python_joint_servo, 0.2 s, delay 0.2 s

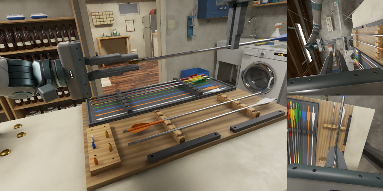R joints 139 61 -120 108 -65 97 145, 502 -400 284, -1 0 -100, -98 21 1, 8. L joints 110 28 -129 97 44 51 138, 573 -71 279, -22 -98 0, 3 -1 -100, 18. Torso joints 712. Base. Camera 202 128 373, 78 -47 -42, -54 -84 -7
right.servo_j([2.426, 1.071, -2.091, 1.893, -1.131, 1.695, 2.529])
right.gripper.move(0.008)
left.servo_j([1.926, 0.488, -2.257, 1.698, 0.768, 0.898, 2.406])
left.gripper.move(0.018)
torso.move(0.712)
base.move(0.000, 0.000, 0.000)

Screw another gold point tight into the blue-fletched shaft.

right.servo_j([2.426, 1.070, -2.091, 1.893, -1.130, 1.694, 2.530])
right.gripper.move(0.000)
left.servo_j([1.955, 0.465, -2.312, 1.698, 0.822, 0.931, 2.627])
left.gripper.move(0.000)
